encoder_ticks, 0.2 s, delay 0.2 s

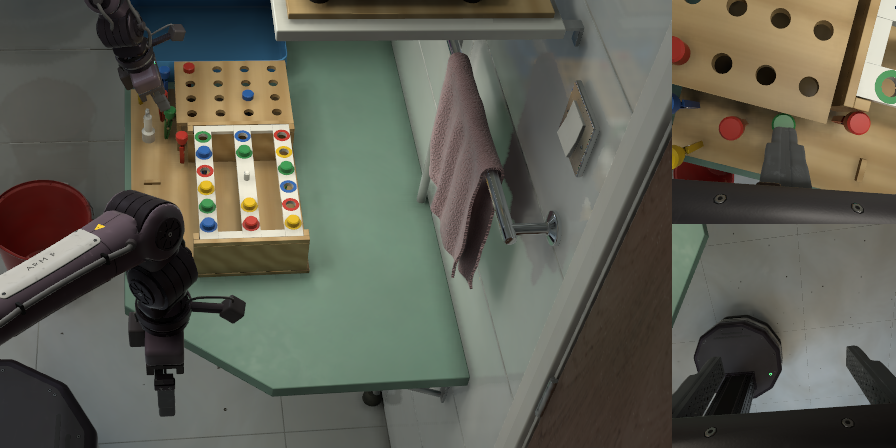R joints 140 61 -133 117 -82 20 138, 419 -308 1063, 0 0 -100, 0 -100 0, 110. L joints 70 91 -101 112 -42 -20 114, 407 435 845, 33 6 -94, 19 -98 0, 0. Torso joints 760. Base. Camera 446 -1114 2317, 14 64 -76, 99 -10 9
3639,2741,531,3375,1116,2278,3623,110,2849,3085,896,3324,1566,1824,3350,0,760,0,0,2048

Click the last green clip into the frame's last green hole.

3639,2740,531,3375,1116,2278,3623,110,2858,3090,918,3296,1545,1901,3237,37,760,0,0,2048
